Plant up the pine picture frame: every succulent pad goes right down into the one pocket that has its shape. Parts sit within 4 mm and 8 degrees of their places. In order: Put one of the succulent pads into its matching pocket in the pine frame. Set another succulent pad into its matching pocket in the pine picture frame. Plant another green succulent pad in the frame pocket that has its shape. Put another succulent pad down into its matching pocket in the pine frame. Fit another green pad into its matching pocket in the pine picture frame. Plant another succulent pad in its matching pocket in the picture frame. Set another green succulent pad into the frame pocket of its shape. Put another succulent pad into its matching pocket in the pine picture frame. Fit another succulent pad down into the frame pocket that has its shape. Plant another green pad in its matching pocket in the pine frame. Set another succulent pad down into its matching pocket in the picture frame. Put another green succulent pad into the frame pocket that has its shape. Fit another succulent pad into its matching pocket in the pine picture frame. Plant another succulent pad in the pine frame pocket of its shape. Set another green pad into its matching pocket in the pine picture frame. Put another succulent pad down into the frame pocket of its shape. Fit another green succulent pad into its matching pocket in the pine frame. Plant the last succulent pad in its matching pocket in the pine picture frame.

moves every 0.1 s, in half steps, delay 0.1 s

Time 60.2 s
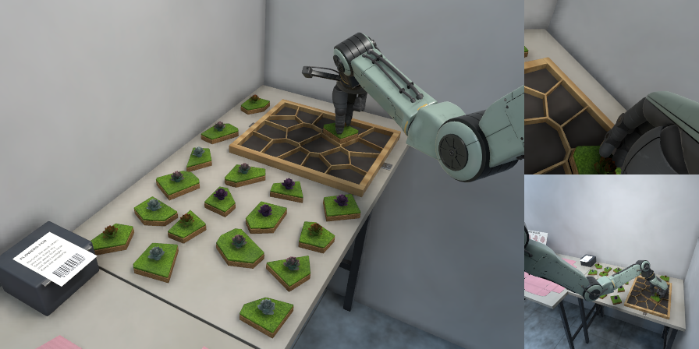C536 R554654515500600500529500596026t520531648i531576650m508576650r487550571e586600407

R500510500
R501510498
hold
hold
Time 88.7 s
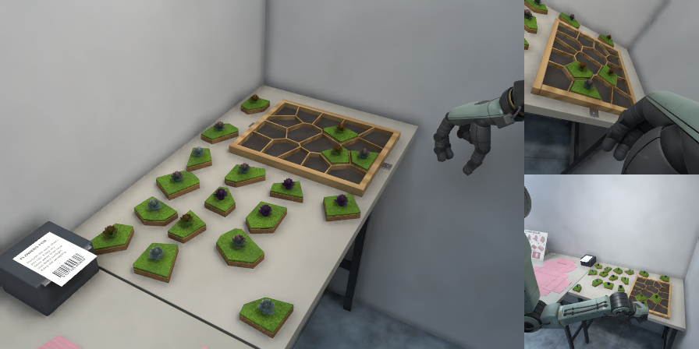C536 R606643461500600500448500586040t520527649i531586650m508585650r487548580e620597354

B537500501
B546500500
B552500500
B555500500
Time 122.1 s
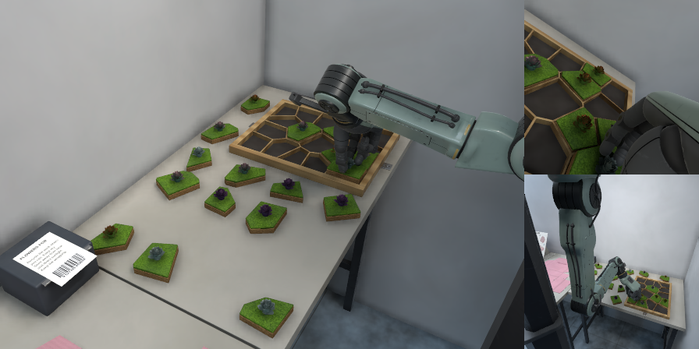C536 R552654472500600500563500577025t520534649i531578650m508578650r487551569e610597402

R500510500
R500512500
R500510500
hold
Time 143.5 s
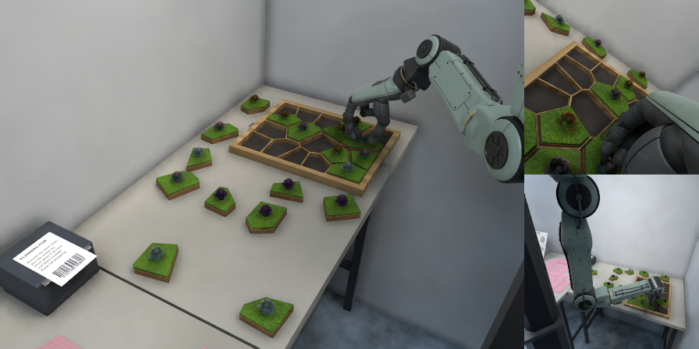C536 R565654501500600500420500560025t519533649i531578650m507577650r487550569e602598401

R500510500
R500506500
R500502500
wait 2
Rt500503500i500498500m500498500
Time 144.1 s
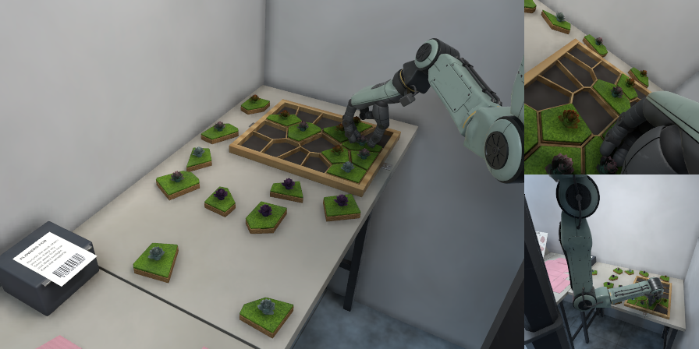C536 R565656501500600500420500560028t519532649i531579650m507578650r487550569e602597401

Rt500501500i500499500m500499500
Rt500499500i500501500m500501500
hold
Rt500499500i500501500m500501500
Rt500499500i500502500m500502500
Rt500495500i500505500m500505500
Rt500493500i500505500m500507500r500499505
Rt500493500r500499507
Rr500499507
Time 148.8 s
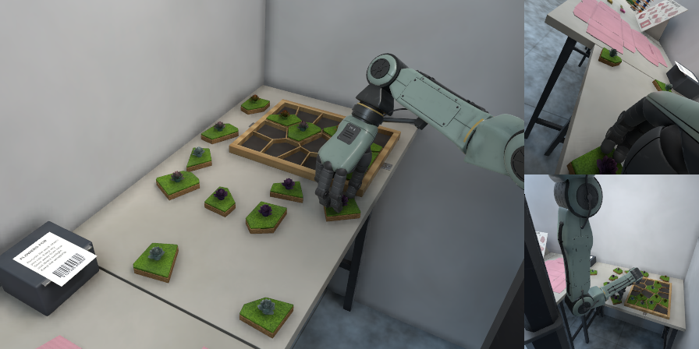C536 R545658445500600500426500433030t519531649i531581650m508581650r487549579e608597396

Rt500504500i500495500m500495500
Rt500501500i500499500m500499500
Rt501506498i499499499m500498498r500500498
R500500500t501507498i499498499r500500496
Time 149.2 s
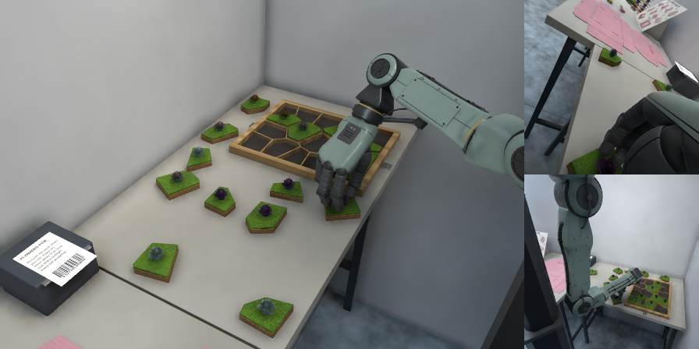C536 R545658445500600500426500433027t519532649i531578650m509578650r487549579e608597396

R500492500t501508498i499496499m499496499
R500480500t500507499r500500497
R500466500i500496499m500496499r500500497
R498456501500502500500r500500497
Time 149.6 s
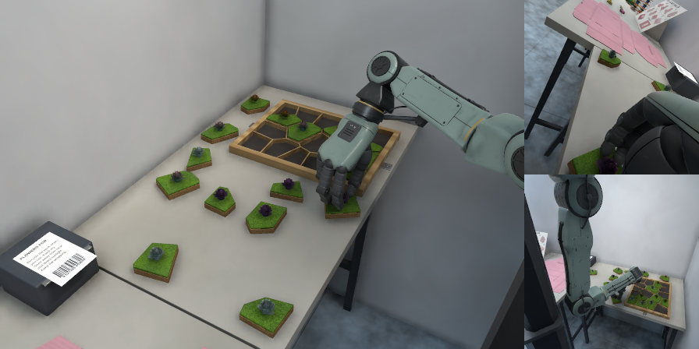C536 R545655445500600500426500433026t520533649i530578650m508578650r487549575e608597396

R491452510500510500500r500500497
R484452520500520500500r500501497
R473464536498538499500
R460476551498556499500
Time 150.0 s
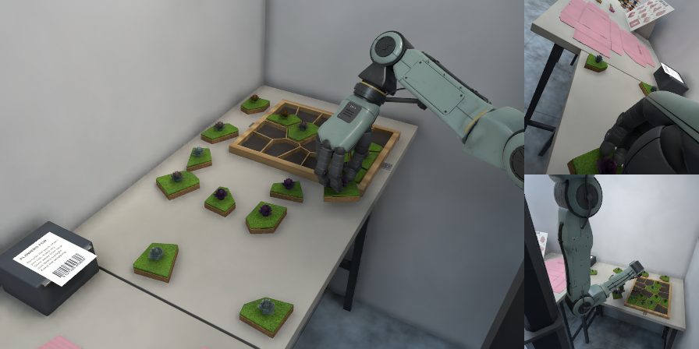C536 R543644449500600500419500442026t520533649i531578650m508578650r487550571e607597397

R450488564500570500500r499501499
R446496570502576501500
R447500568502574501500
R450500563501570502500
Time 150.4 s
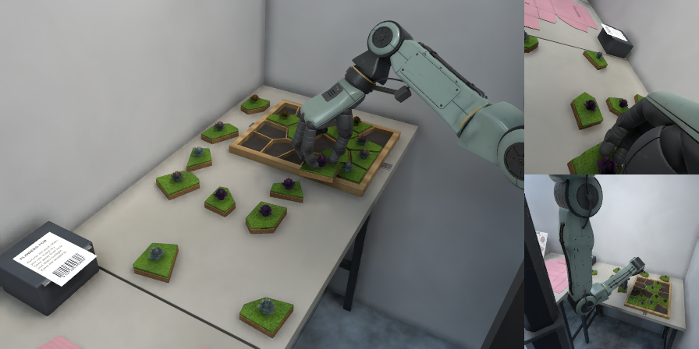C536 R532642463501600499400501491026t520533649i531578650m508578650r486551570e606597400

R453500559503566503500
R456500556504562501500
R458500552504560501500
R458500552502558501500
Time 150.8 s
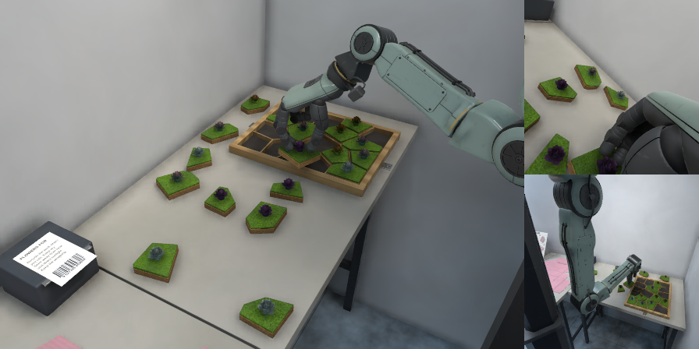C536 R522642476500600499408501540026t520533649i531578650m508578650r486551570e605598404

R458500552502558501500
R458500552502558501500
R460500553502558499500
R460500553502558499500
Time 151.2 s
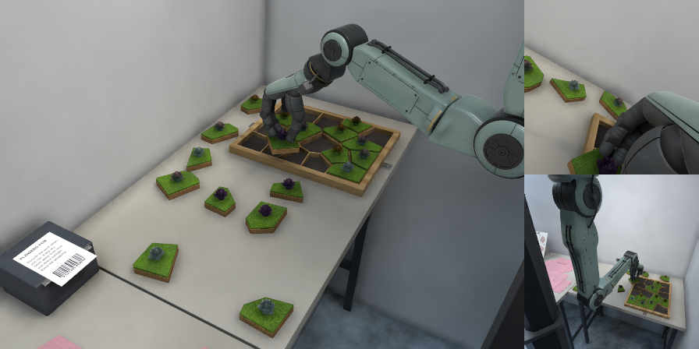C536 R512642487500600499435501576026t520533649i531578650m508578650r486551570e597598412

R458500552502558501500
R455500554502560501500
R457500554502560499500
R467506542502546499500
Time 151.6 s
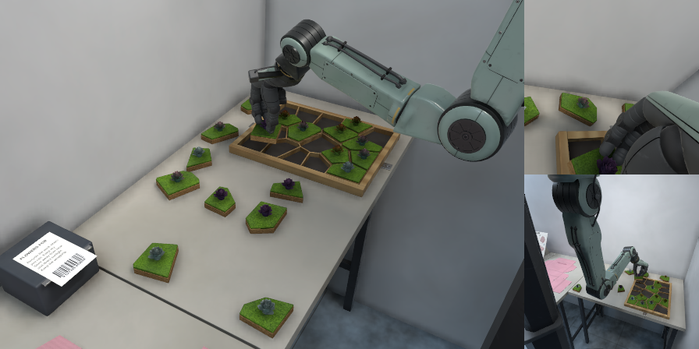C536 R503642499499600499475501597026t520533649i531578650m508578650r486551570e582595422

R479514527502528499500
R490524512501514498500
R499528504500506500500
R500526500
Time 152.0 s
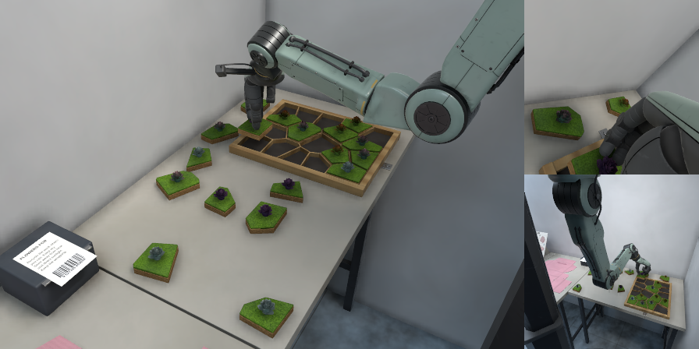C536 R499647504500600500495500600026t520533649i531578650m508578650r486551570e575593425

R501520498t499507498
R501512498
hold
hold
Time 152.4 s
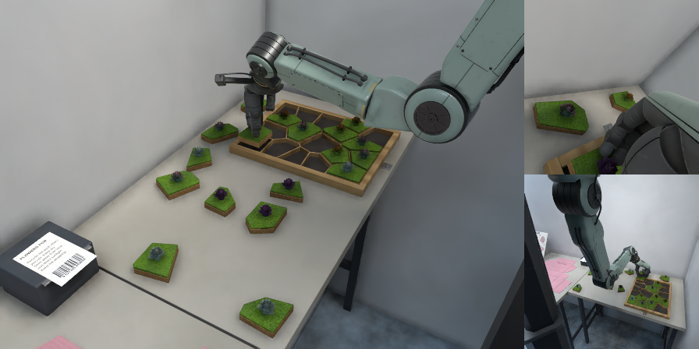C536 R499650504500600500495500600026t519533648i531577650m508578650r486551570e576593425

hold
R501500502500496500500
R501504504500492500500
R501508502
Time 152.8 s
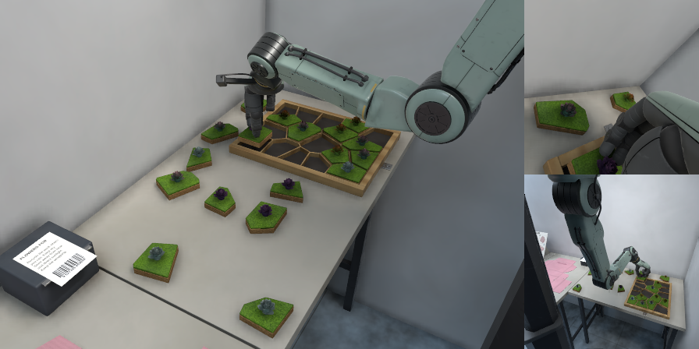C536 R499650505500600500492500600026t519533648i531577650m508578650r486551570e576593425

R500510500500498500500
R498510499
R500510500
R500510500
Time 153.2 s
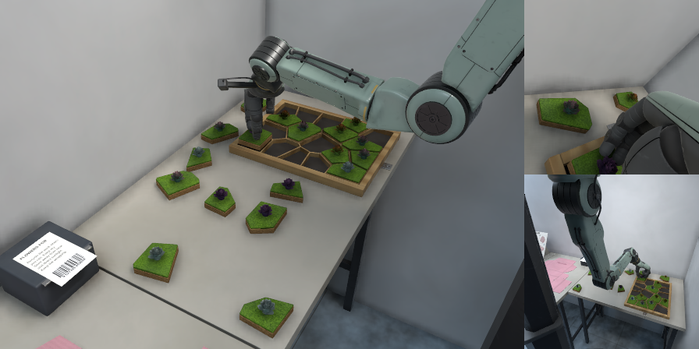C536 R499653505500600500491500600026t519533648i531577650m508578650r486551570e576593425

R500510500
R500512500
R500498500
hold
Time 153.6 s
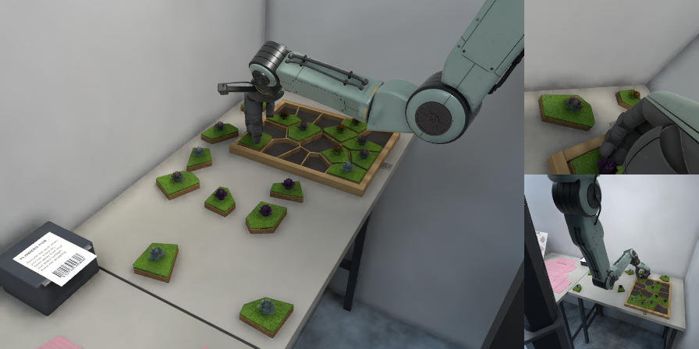C536 R499654505500600500491500600026t519533648i531577650m508578650r486551570e576593425

R500496500
R502500501
hold
hold
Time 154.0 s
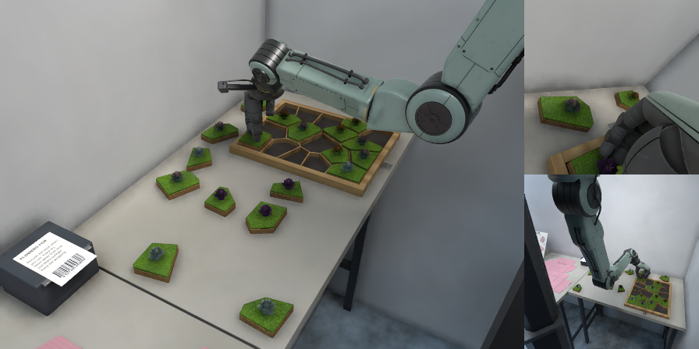C536 R499654505500600500491500600026t519533648i531577650m508578650r486551570e576593425

R500500500
R500504500
R500510500
R500512500
R502510501
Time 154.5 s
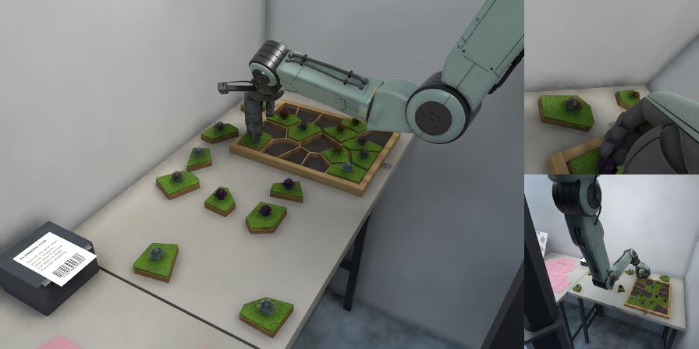C536 R499655505500600500491500600026t519533648i531577650m508578650r486551570e576593425

Rt501507499
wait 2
R500502500t501504500i500499500m500498500
Rt500500499i500499500m500499500
Rt500499500i500501500m500501500
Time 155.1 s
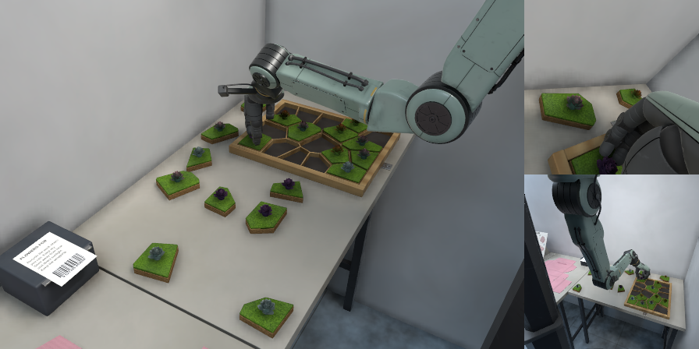C536 R499656505500600500491500600027t519532648i531578650m508578650r486551570e576593425

hold
Rt500499500i500501500m500502500
Rt500498500i500502500
Rt500494500i500505500m500505500r500500501
Rt501493500i500506500m500506500r500499505
Rt501493500r500499506
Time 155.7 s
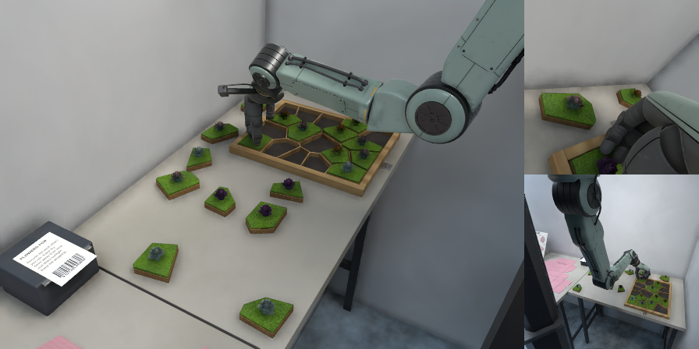C536 R499656505500600500491500600037t519527648i531583650m508583650r486550571e576593425

Ri499503500m500503500r500499506
R500496500r501499505
R500486500
R500470500t500502500
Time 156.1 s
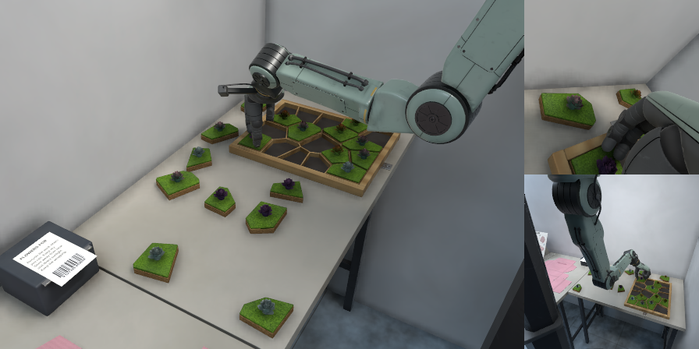C536 R499655505500600500491500600044t519523648i530586650m508586650r487549579e576593425

R499458502t500503500r500500501
R490458507500502500500
R473466515500506500500
R455482526500510500500
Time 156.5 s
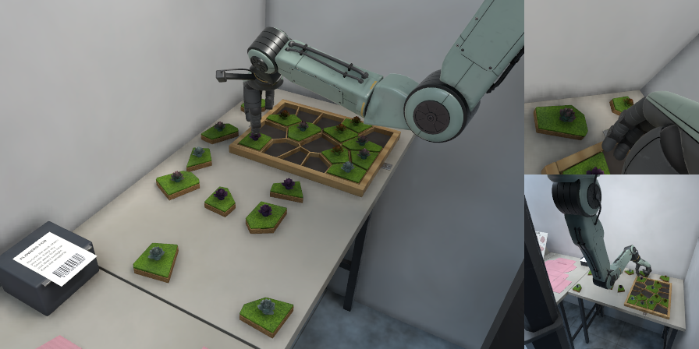C536 R496646506500600500493500600041t520526648i530586650m508586650r487549579e573592427

R437498538500514500500
R429506542500516500500
R435508537500516500500
R442510533500514500500
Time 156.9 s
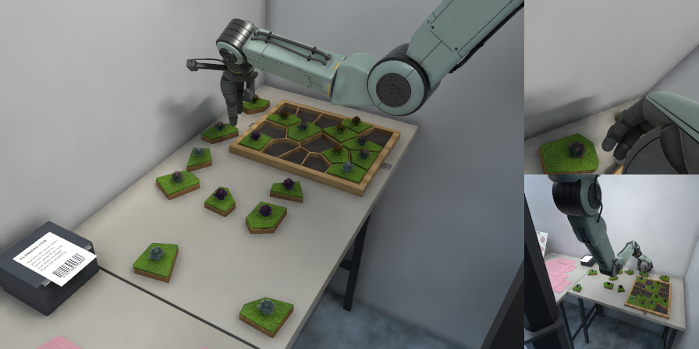C536 R482647515500600500504500600041t520526648i530586650m508586650r487549579e557583437

R460510524500510500500
R480506513
R492504506502502501500
R498500501
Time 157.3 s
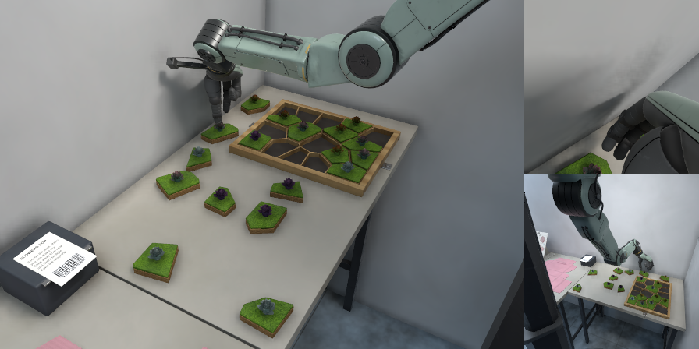C536 R476649518501600500509500600041t520526648i530586650m508586650r487549579e548576442

hold
hold
R500510500
R500522500
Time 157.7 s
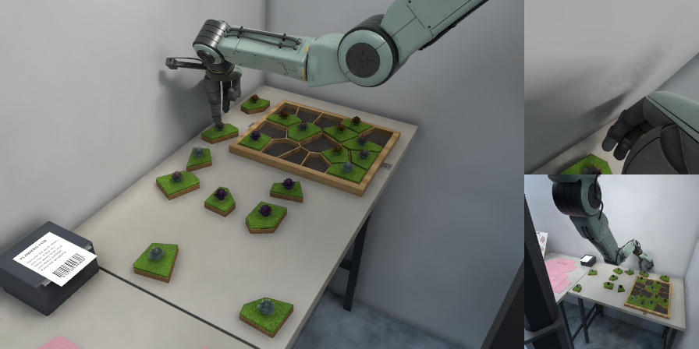C536 R476649518501600500510500600041t520526648i530586650m508586650r487549579e548576442

R500532500
R500534500
R500528500
R500520500
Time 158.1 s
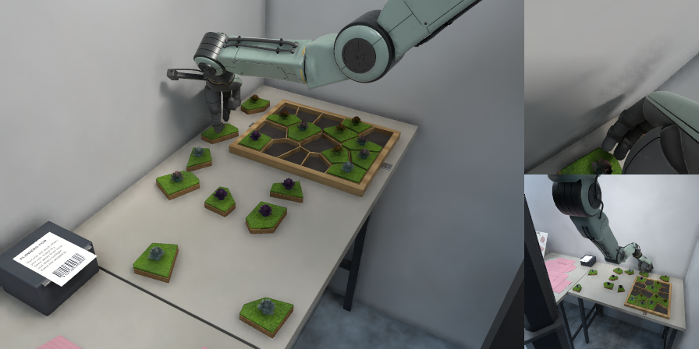C536 R476656518501600500509500600041t520526648i530586650m508586650r487549579e546574443

R501512498
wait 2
Rt500502500i500499500m500498500
Rt500501500
Rt500504500i500496500m500495500
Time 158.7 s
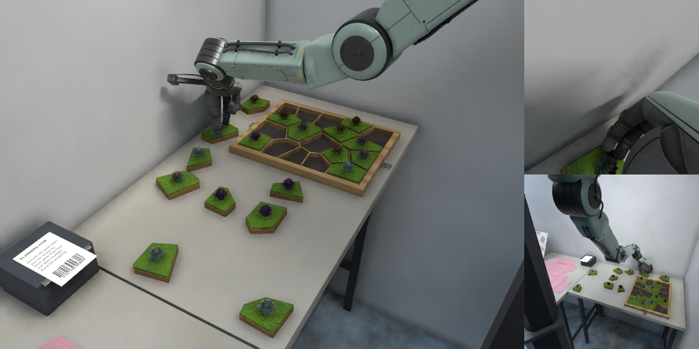C536 R476658518500600500510500600039t520527648i530585650m508585650r487549579e546574443

Ri500496500m500495500
Rt500504500i500496500m500495500
Rt500499500i500495500m500499500
hold
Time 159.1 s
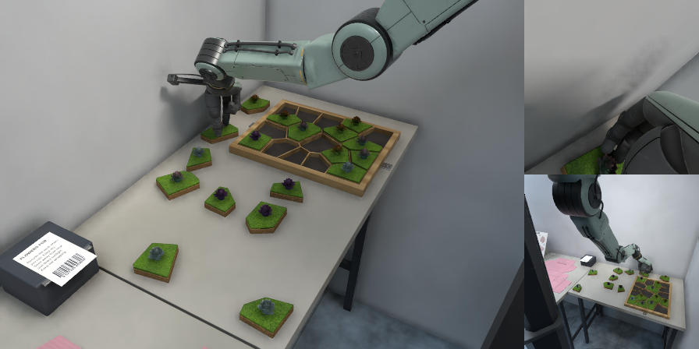C536 R476658518500600500510500600031t520530648i530580650m508580650r487549579e546574443

Ri500495500
Ri500495500
Ri500495500
Rt500502500i500499500m500499500
